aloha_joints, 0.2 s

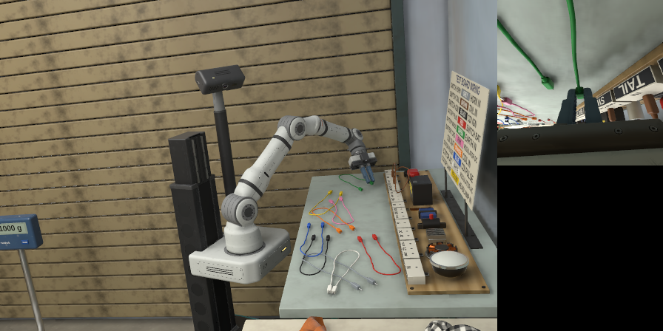R joints -68 44 70 -39 88 -55, 414 499 857, 48 -51 -72, 74 68 1, 11. Torso joints 307. Base. Camera 1146 -1566 1534, -53 81 -25, 85 51 -12
[-1.187, 0.775, 1.223, -0.685, 1.539, -0.959, 0.10, 0.307, 0.000, 0.000, 0.000]

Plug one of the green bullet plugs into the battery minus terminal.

[-1.139, 0.675, 1.245, -0.636, 1.525, -0.862, 0.00, 0.307, 0.000, 0.000, 0.000]
